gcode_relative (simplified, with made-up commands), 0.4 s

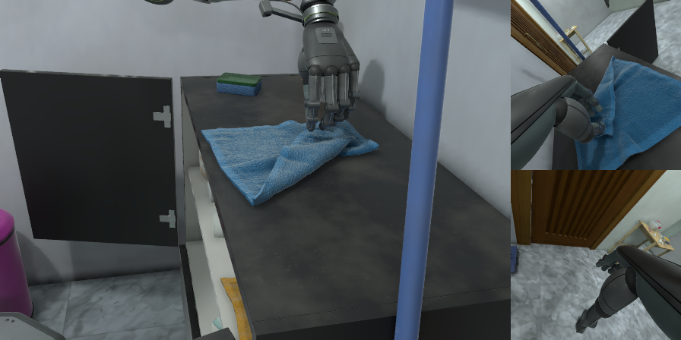R 687 -495 870, 0 0 -100, 100 0 0, 114, tips 18 -13 147, 25 124 148, 5 125 149, -15 125 145, -33 123 122. L 577 502 852, 3 -4 -100, -58 81 -5, 22, tips 17 -36 148, 26 -75 150, 4 -76 150, -15 -72 144, -33 -76 130. Camera 856 -268 1162, -40 79 -46, 88 47 4

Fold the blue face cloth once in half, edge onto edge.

T2 G91 G1 X-4.4 Y2.0 Z-2.9 A-0.2 B0.2 C-14.8 S22.4
T2 M100 (thumb) 0.3 -1.3 -0.5
T2 M100 (index) -1.4 1.3 -1.1
T2 M100 (middle) 1.1 1.1 -1.0
